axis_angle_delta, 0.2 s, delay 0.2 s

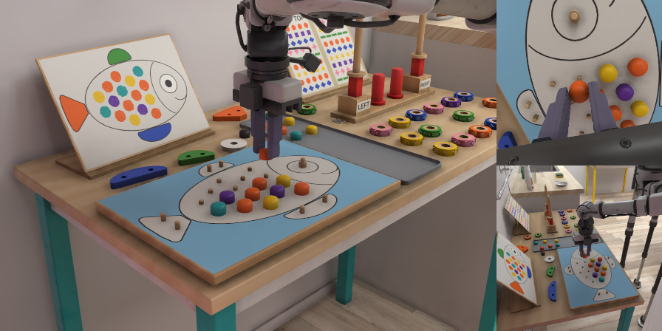R 637 13 841, 1 0 -100, -94 34 -1, 23. Base. Camera 254 837 1200, 41 -82 -40, -89 -45 -1

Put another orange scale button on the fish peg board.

position: 0.0 0.0 -2.9; rotation: -0.75 0.66 0.01 0.1; gripper: 0.0
base: 0.0 0.0 0.0
